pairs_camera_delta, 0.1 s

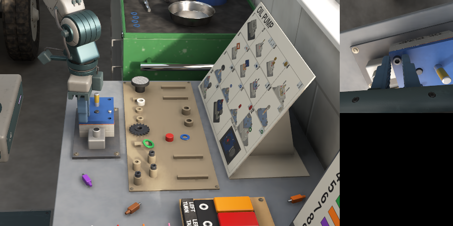R -206 4 1290, -5 84 54, 6 -53 84, 17. Base. Camera 766, 5 -84 -53

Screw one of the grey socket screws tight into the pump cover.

position x=+0 y=+0 z=+0 rotation rx=+0.0 ry=+0.0 rz=-0.1 grip=+10 | base forward=+0 left=+0 turn_left=+0.0
